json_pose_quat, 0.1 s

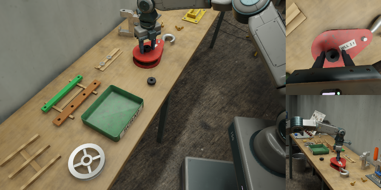R 526 -442 64, -1 -1 -100, -80 -60 1, 50. Camera 465 313 639, 7 -63 -77, -99 -12 1
{"arm": {"position": [0.526, -0.442, 0.064], "rotation": [0.006, 0.895, -0.446, -0.002], "gripper": 0.050}}

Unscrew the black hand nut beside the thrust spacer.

{"arm": {"position": [0.526, -0.442, 0.065], "rotation": [0.009, 0.751, -0.660, 0.002]}}
